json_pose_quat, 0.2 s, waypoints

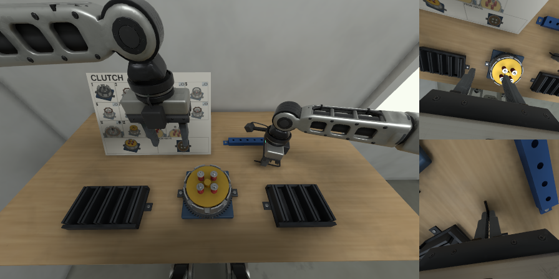R 411 -201 873, 0 0 -100, 96 -29 0, 4. L 344 93 1061, 0 0 -100, 0 -100 0, 60. Base. Head 0 47. Camera 120 0 1306, 68 0 -73, 0 -100 0
{"right": {"position": [0.411, -0.201, 0.873], "rotation": [0.001, -0.803, -0.596, 0.002], "gripper": 0.004}, "left": {"position": [0.344, 0.093, 1.061], "rotation": [0.001, 1.000, 0.001, 0.000], "gripper": 0.060}, "base": [0.000, 0.000, 0.000], "head": [0.001, 0.821]}

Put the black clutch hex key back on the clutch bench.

{"right": {"position": [0.411, -0.201, 0.865], "rotation": [0.000, -0.804, -0.595, 0.001], "gripper": 0.000}, "left": {"position": [0.345, 0.093, 1.061]}, "head": [0.007, 0.818]}
